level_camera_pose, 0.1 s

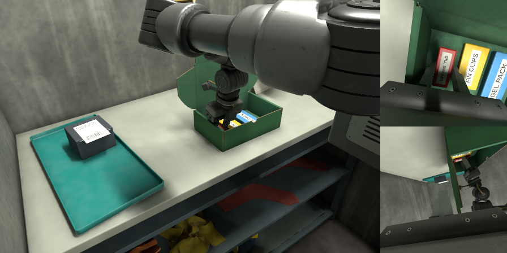R 231 342 989, -77 43 -47, 52 -1 -85, 0. L 78 498 760, -13 97 22, 86 0 52, 35. Base. Camera 523, -2 54 84, 100 4 0
R558586497423543453552499415000 L519625440487597522586500552035 B500500500

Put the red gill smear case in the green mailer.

L520626440487597522586500552033
